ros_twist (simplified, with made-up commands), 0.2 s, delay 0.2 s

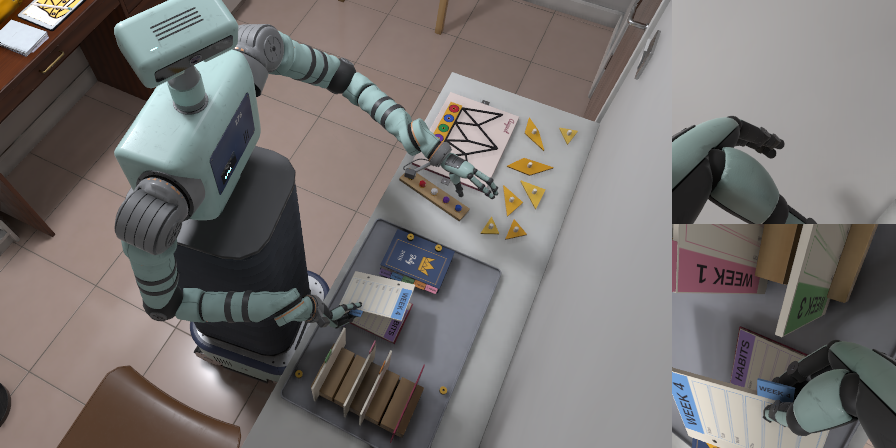R 397 -122 93, 68 72 -13, 8 -25 -96, 0, tips 13 35 104, 21 45 106, 5 46 105. L 593 199 227, 63 -20 -75, -72 22 -66, 81, tips 13 10 103, 18 -89 104, 3 -90 105. Base. Camera 547 -639 1438, -18 46 -87, 94 33 -2

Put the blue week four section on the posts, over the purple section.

right_twist: {linear: {x: -0.003, y: -0.001, z: -0.037}, angular: {x: 0.18, y: 0.14, z: -0.20}}
right_gripper: {position: 0.000}
right_thumb: {thumb_x: 0.000, thumb_y: 0.000, thumb_z: 0.000}
right_index: {index_x: 0.000, index_y: 0.000, index_z: 0.000}
right_middle: {middle_x: 0.000, middle_y: 0.000, middle_z: 0.000}
left_twist: {linear: {x: 0.000, y: 0.000, z: 0.000}, angular: {x: 0.00, y: 0.00, z: 0.00}}
left_gripper: {position: 0.081}
left_thumb: {thumb_x: 0.000, thumb_y: 0.000, thumb_z: 0.000}
left_index: {index_x: 0.000, index_y: 0.000, index_z: 0.000}
left_middle: {middle_x: 0.000, middle_y: 0.000, middle_z: 0.000}
cmd_vel: {linear: {x: 0.000, y: 0.000}, angular: {z: 0.00}}
